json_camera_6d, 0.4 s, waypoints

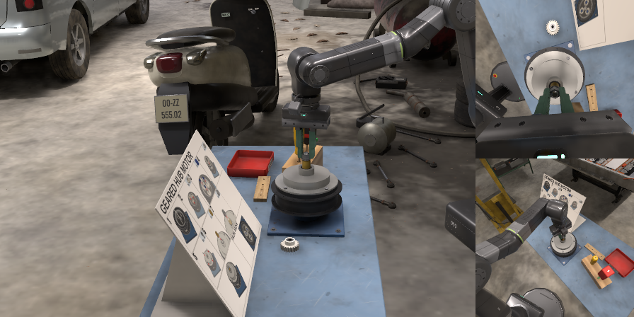R 170 -14 1649, 4 92 38, -95 -8 30, 18. Base. Camera 806, -4 -92 -38
{"arm": {"position": [0.170, -0.014, 1.649], "rotation": [-0.305, 0.373, -0.876, -0.951, -0.080, 0.297], "gripper": 0.018}, "base": [0.000, 0.000, 0.000]}

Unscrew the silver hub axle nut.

{"arm": {"position": [0.170, -0.015, 1.649], "rotation": [0.547, 0.294, -0.784, -0.836, 0.241, -0.493], "gripper": 0.000}, "base": [0.000, 0.000, 0.000]}
